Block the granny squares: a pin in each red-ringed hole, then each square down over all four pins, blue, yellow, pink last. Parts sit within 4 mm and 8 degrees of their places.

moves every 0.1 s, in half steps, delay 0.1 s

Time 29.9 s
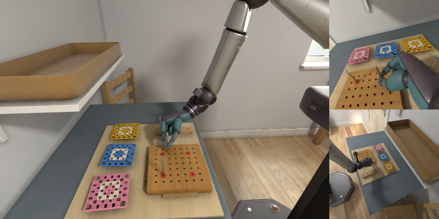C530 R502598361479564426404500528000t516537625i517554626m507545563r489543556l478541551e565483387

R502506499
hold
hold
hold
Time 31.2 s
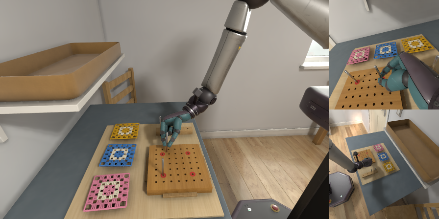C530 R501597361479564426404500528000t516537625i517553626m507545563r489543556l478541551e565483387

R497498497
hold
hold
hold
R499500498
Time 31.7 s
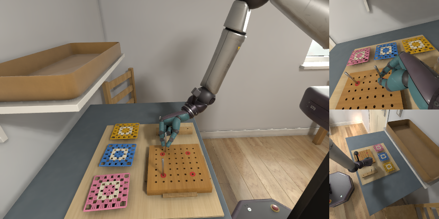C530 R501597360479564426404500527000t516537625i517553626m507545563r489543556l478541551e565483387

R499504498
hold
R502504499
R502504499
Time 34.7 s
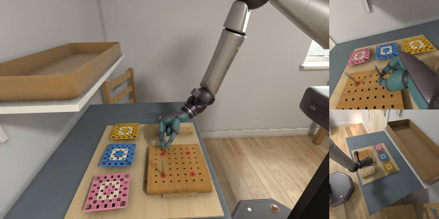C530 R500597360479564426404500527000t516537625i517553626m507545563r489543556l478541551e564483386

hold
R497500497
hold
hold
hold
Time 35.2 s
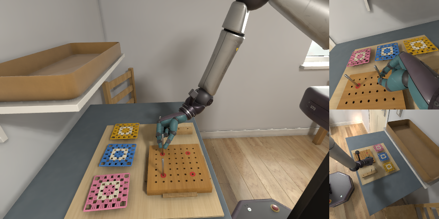C530 R498598359479564426404500527000t516537625i517553626m507545563r489543556l478541551e564484386

R501498502
hold
R501500502
R500502500
R500504500
R502506499
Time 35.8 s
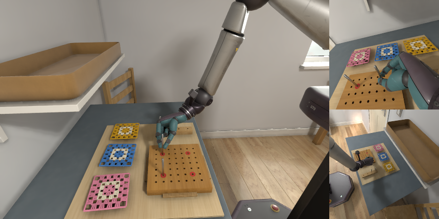C530 R498598359479564426404500528000t516537625i517553626m507545563r489543556l478541551e564484386

hold
hold
hold
hold
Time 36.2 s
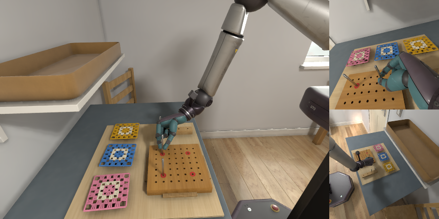C530 R498599359479564426404500527000t516537625i517553626m507545563r489543556l478541551e563485386

R502504499
R502510499
R500516500
R499516498
R500512500
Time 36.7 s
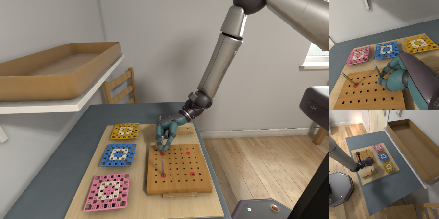C530 R498601359479564426404500527000t516537625i517553626m507545563r489543556l478541551e563487387

R502506499t501507498i500494498m500500499
R502504499t500502499i500498499m500500499
Rt500499500i500501500m500500501
Rt500497500i500503500m500500501
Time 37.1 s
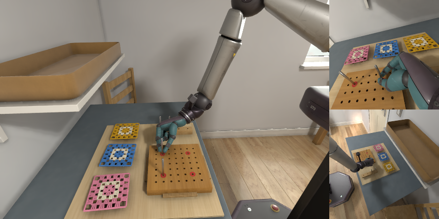C530 R498602359479564426404500528000t516536625i517555626m507545563r489543556l478541551e562488387

R502500499t500495500i500505500
Rt500493500i499508500m500498503r500499502l500499501
Rt500496500i499506500m500499504r500498506l501498505
Rt499499500m500497505r500499505l501499504
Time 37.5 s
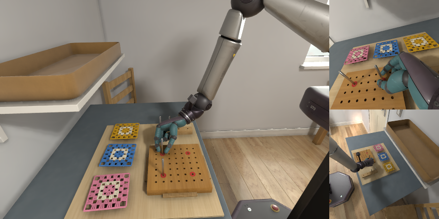C530 R498602359479564426404500528008t516530625i516562626m507544566r490541559l478540553e562488387

Ri499501500m500500507
R503490505r500500502l500500502
R507474515
R509450524m499500502r500500502l500500502
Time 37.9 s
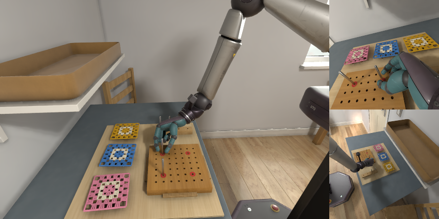C530 R498600360479565426404500528007t515531625i515563626m507544573r490541563l478540557e563487387

R512424530r500500502l501500502
R513412542500504500500m500500501
R519416566500510500500r500500502
R524438590498518501500r500499501l500500501
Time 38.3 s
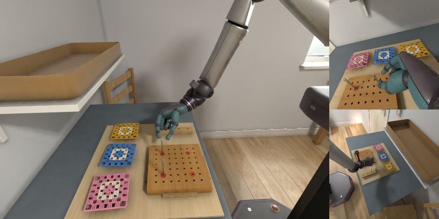C530 R500588367477565427405500530007t515531625i515563626m506543574r490541565l479540559e569476387

R529466610499524503500
R532488622498530501500r500499501
R534498625498532501500
R535508618498528501500
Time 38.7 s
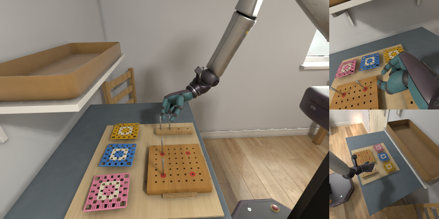C530 R505584387465564431411500545007t515531625i515563626m507544574r490540566l478539559e576473392

R534526603499522503500
R532542578498514501500
R524546553500508500500
R518536529
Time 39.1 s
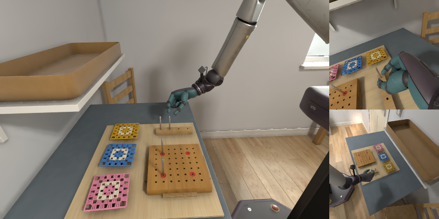C530 R509589403458563434416500554007t515531625i515563626m507544574r490540566l478540559e578478399

R510520513
hold
hold
hold
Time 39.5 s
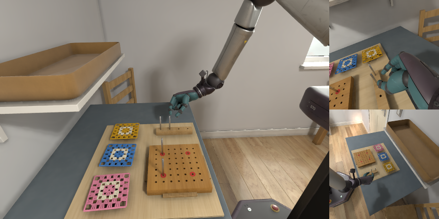C530 R511592404458563435416500554007t515531625i515563626m506544574r490540566l478540559e578481401

R497512493
R493528485
R487546477
R483552473
R481546469
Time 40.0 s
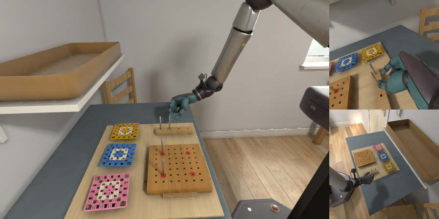C530 R509598402458563435416500554007t515531625i515563626m507544574r490540566l478540559e576486402

R484532470
R490518478
hold
hold
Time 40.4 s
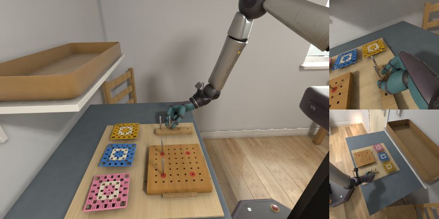C530 R506603398458563435416500554007t515531625i515563626m506544574r490540566l478540559e573490402

Rt500506500i500494500
hold
Rt500506500i501494500
Rt500506500i501494500
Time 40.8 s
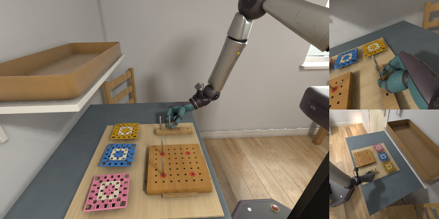C530 R506603398458563435416500554000t515536625i516558626m506544574r490540566l478540559e573490401

Rt500505500i501494500
Rt500502499i500496499
Rt500507497i501493497m500500498r500500498l501500499
Rt501510496i502491496m500500497r500500497l501500497
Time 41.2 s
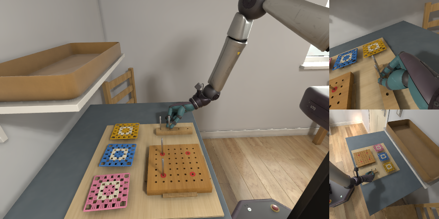C530 R506603398458563435416500554000t515536625i516553626m506544574r490540566l479540559e573490402

Rt501513496i501495497m500500497
Rt502511497m500500497r500500497l501500497
Rt502511497m500500497r500500497
Ri501492497m500500497l500500498
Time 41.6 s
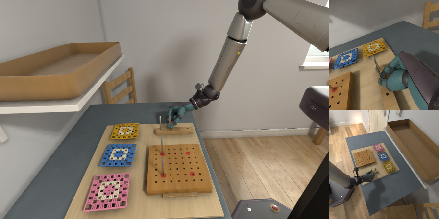C530 R506603398458563435416500554000t515539624i516555626m507544570r490540562l479540556e573490401

Rt502508497m500500497r500500497l500500498
hold
Ri502490497m500500497r500501497l500501498
R502490499
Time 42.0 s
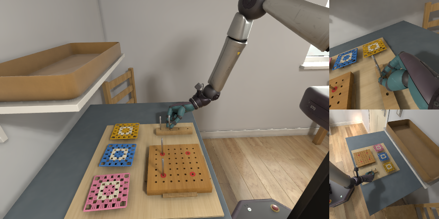C530 R506603398458563435416500554000t515539624i516555626m507544567r490540559l479540554e573490401

R502472499m500500497r500501498l500501498
R502454499
R502442499
R503432497m500501499r500501499l500501499
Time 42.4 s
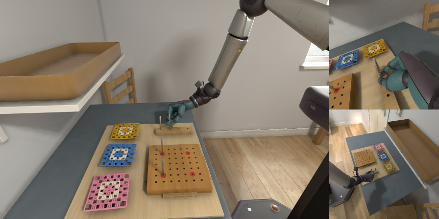C530 R506599398458563435416500554000t515539624i517555626m507544564r490541557l478541552e575484400

R505422491
R510428469500494500500
R517450433498484501500r500502499
R526476400498476501500e494470468
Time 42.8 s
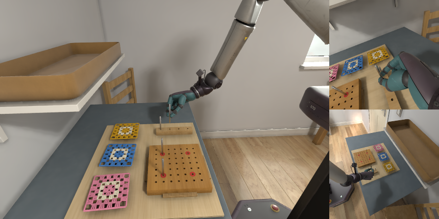C530 R507587395459563434415500553000t515539624i517555626m507545563r490541556l478542551e578474395

R531494382500472500500
R533502375501472502500
R533504375500472500500
R533504377500472500500
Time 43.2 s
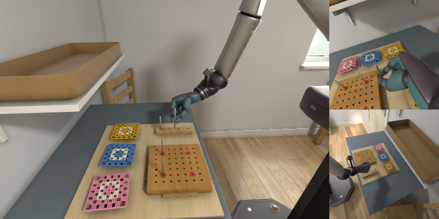C530 R512585375470563429408500539000t515539624i517555626m507545563r490543556l478542551e575471390

R533504377500472500500
R533504377500472500500
R533504375498472501500
R530514385498474501500
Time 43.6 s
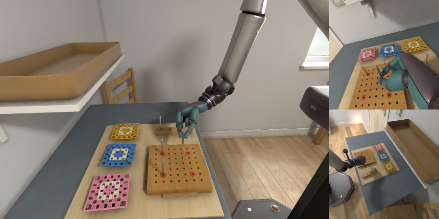C530 R518586353482563425403500523000t515539624i517555626m507545563r490543556l478542551e572471385

R525532402500478500500
R517546433500484500500
R511552462
R507542486
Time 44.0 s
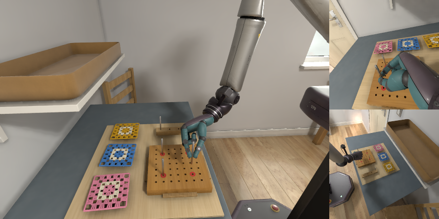C530 R522592337491563423401500511000t515539624i517555626m507545563r490543556l478542551e566477382

hold
hold
hold
hold
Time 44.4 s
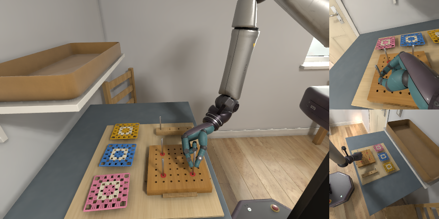C530 R522596337492563423401500511000t515539624i517555626m507545563r490543556l478542551e564480383

R500500500
hold
R502502499t503508498
R503504501
hold
R501504502
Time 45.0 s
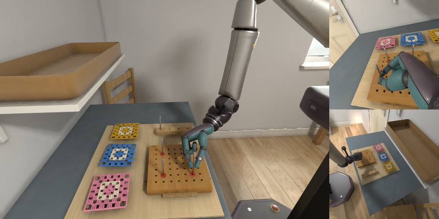C530 R522597337492563423401500511000t516538624i517555626m507545563r490543556l478542551e564481383

R503506501
R503506501
hold
hold
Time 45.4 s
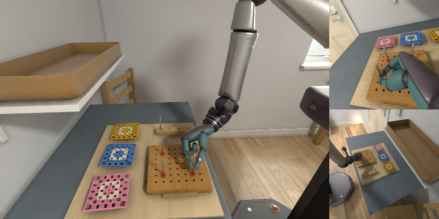C530 R522598337492563423401500511000t516538624i517555626m507545563r490543556l478542551e563482384

R502500499
hold
hold
hold
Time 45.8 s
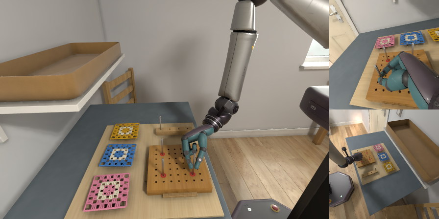C530 R522598337492563423401500511000t516538624i517555626m507545563r490543556l478542551e563482384

R502504499
R502510499
R502516499
R503516501
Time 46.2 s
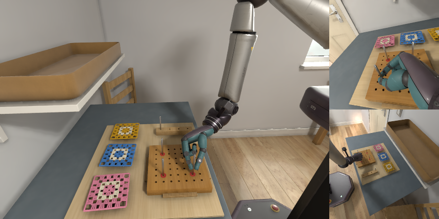C530 R522600337492563423401500510000t516538624i517555626m507545563r490543556l478542551e563483384

R503512501
Rt501506498i500493497
R502504499t500502499i500498499
Rt500499500i500501500
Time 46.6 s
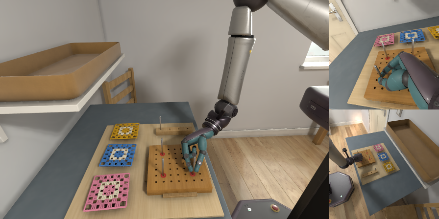C530 R522602337492563423401500511000t515538624i516555626m507545563r490543556l478542551e562485384

R502502499t500497500i500503500
Rt501495500i500505500
Rt500493500i499508500m500498503r500498504l500498504
Rt500496500i499506500m500497505l500499503
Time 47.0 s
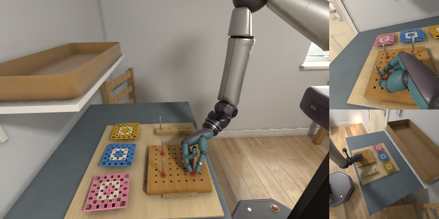C530 R522602337492563423401500511006t516532624i516562626m507544565r490542558l478541553e562485384

Ri499503500m500499507r500498507l501498506
Rl501500503
R501490506i500499500m500500504l500500503
R503474516m500500502r500500502l500500502
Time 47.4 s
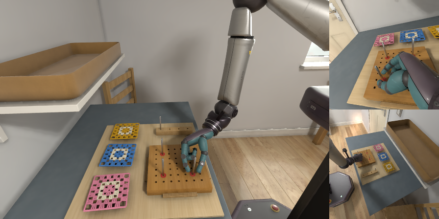C530 R522601337492563423401500511007t516531624i515563626m507543571r490540563l478540557e562485384

R504448527m500500502r500500502
R506422532m499500502r500500502
R498412547500504500500m499501502l500500501
R484422571500510500500
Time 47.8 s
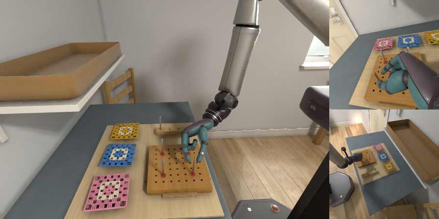C530 R522591342491563423401500511007t516531624i516563626m506543573r490540565l478540558e568474384

R468446594500518500500m500501501
R456470610498522501500l501499501
R452488619498526501500
R449496623498528501500
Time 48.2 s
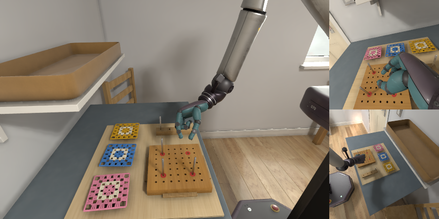C530 R515584360482563424403500523007t516531624i516563626m506544574r490540566l479539560e574470386

R448500621500528500500
R448500621500528500500
R448498621500528500500
R450498620500528500500
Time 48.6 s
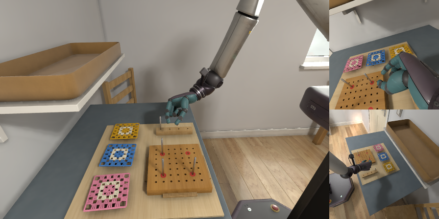C530 R506584381470562428408500539007t516531624i516563626m506544574r490540566l479539560e575473391

R457508612500526500500
R473526603501522502500
R489540582501516502500
R502546556
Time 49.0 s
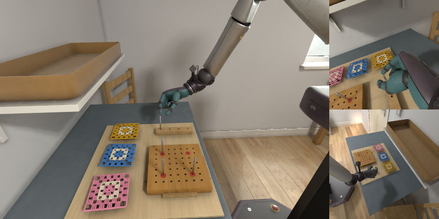C530 R499587400460562432414500550007t516531624i516563626m506544574r490540566l479539560e575480397

R508536532
R508520512
R505506502500500500500
hold
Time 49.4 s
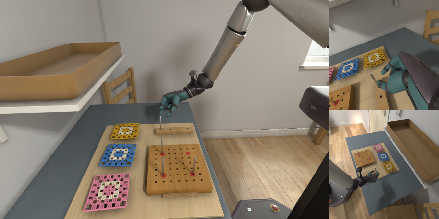C530 R500592404459562433414500552007t516531624i516563626m506544574r490540566l479539560e574484399

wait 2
R499512494
R494528487
R488546479
R485554472
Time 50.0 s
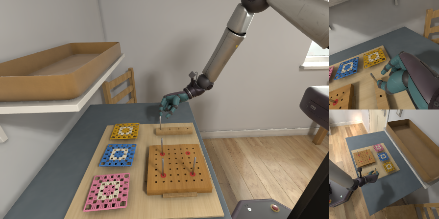C530 R499596402460562433414500551007t516531624i516563626m506544574r490540566l479539560e573487400

R483546468
R486534469
R490516478
hold
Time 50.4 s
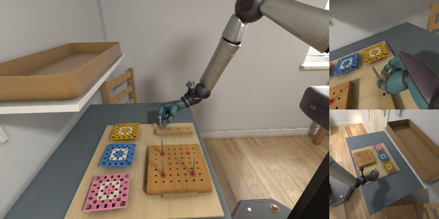C530 R496603398460562433414500551007t516531624i516563626m506544574r490540566l479539560e570493400

hold
Rt499505500i500494500
hold
Rt500505500i501493500
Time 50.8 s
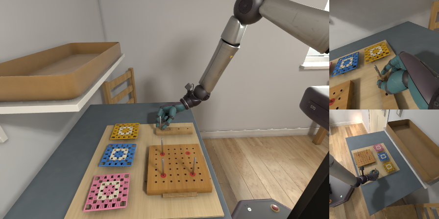C530 R496603397459562433414500552003t515533625i516560626m506544574r490540566l479539560e570493400

Rt500505500i501493500
Rt500505500i501494500
Rt500501499i500497499
Rt501505497i501493497m500500499r500500499l500500499
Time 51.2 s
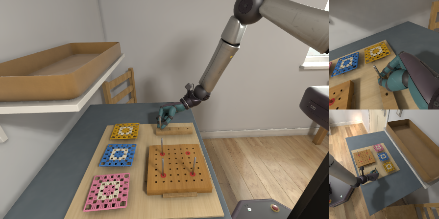C530 R496603397459562433414500552000t515537625i516554626m506544574r490540566l479539560e570493400

Rt501510496i501492496m500500497r500500497l500500497
Rt501512496i501494497l501500497
Ri501495498m500500497r500500497
Rt502510497i501496498m500500497r500500497l501501497
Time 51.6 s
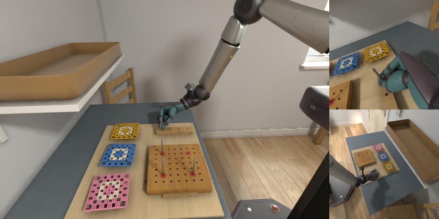C530 R496603397459562433414500552000t514536624i517551625m506544571r491540563l479539557e570493400

Ri501496498m500500497
Ri501496498m500500497r500500497l500500498
Ri501496498m500500497r499500497l500500498
hold
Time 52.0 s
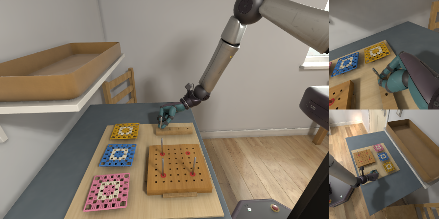C530 R496603397459562433414500552000t515536624i517551625m506544568r491540560l479539554e570493400

R501490497i500496498m500500497r500501498l500501498
R501472497
R501452497
R504438498i501496498m500501498r499501499l500501499
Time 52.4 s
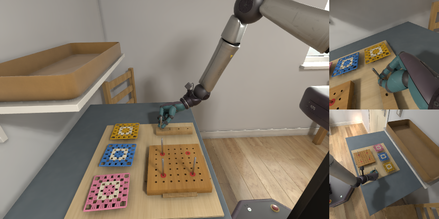C530 R496601397459562433414500552000t515535624i517551625m506544564r491541557l479540552e570490399

R506428495
R511420486500498500500
R525430464500494500500r500501499
R546456433500488500500
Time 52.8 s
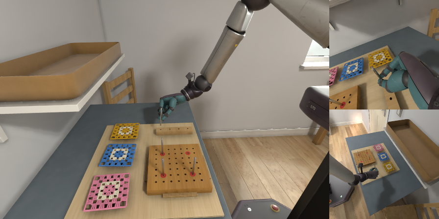C530 R497589396460562433414500551000t515535624i517551625m506545563r490542557l478541551e574479395

R564484404500482500500
R573500391500480500500
R574504389498480501500
R576506388498480501500
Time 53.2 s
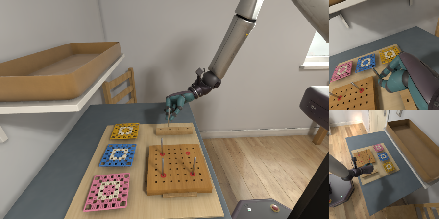C530 R507586380466562429410500543000t515535624i517551625m506545563r490542556l478541551e576473392

R570516395498480501500e488498484
R562532410500482500500t503511497r500501500
R545546435500486500500
R526552461
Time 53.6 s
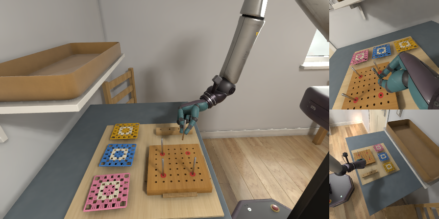C530 R519589363474562426406500533000t515535624i517551625m506545563r490543556l478541551e573475390

R513544485
R505526496
hold
hold
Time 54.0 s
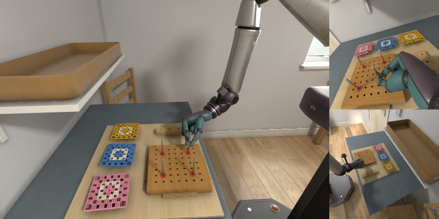C530 R521596360476562425405500531000t516536625i517551625m506545563r490543556l478541551e570480392

hold
R501500502
R501502502
R501504502
R501504502
